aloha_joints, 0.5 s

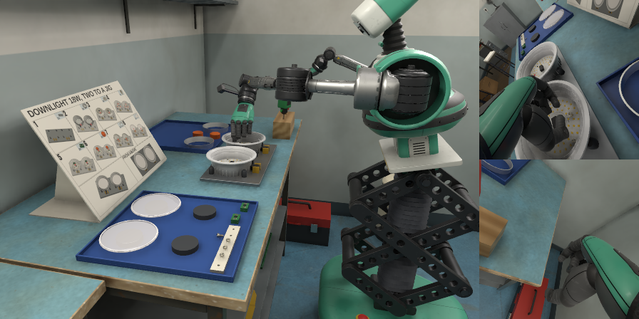R joints 141 124 -108 122 -106 75 -172, 383 -519 898, 1 -1 -100, 99 -17 1, 35, tips 15 13 125, 15 81 125, 6 43 74, -10 40 66, -22 39 59. L joints 104 -7 -100 54 76 -115 150, 566 -2 825, 3 4 -100, 3 -100 -4, 5, tips 17 -32 107, 18 -62 108, 6 -43 74, -10 -40 66, -22 -39 60. Torso joints 158. Base. Camera 263 1178 1229, 22 -91 -36, -97 -24 0
[1.809, -0.125, -1.750, 0.947, 1.320, -2.012, 2.617, 0.05, 0.017, -0.032, 0.107, 0.018, -0.062, 0.108, 0.006, -0.043, 0.074, -0.010, -0.040, 0.066, -0.022, -0.039, 0.060, 2.467, 2.169, -1.885, 2.127, -1.855, 1.315, -3.001, 0.36, 0.015, 0.013, 0.125, 0.015, 0.081, 0.125, 0.006, 0.043, 0.074, -0.010, 0.040, 0.066, -0.022, 0.039, 0.059, 0.158, 0.000, 0.000, 0.000]

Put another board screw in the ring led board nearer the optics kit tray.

[1.846, -0.073, -1.748, 1.031, 1.336, -2.021, 2.610, 0.05, 0.017, -0.032, 0.107, 0.018, -0.061, 0.108, 0.006, -0.044, 0.074, -0.010, -0.040, 0.066, -0.021, -0.039, 0.060, 2.467, 2.170, -1.884, 2.129, -1.856, 1.316, -3.000, 0.36, 0.015, 0.012, 0.125, 0.015, 0.080, 0.126, 0.006, 0.044, 0.075, -0.010, 0.041, 0.066, -0.021, 0.039, 0.059, 0.159, 0.000, 0.000, 0.000]
